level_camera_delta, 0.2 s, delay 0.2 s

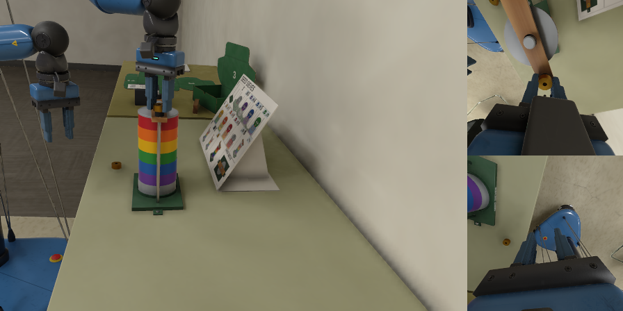R -391 350 878, 0 100 0, -75 0 -66, 38. L -146 247 852, 0 100 0, 95 0 -31, 28. Base. Camera 513, 4 38 92, 100 -9 0

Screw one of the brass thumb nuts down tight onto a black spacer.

R500500500 L500499500500598500472 B500500500
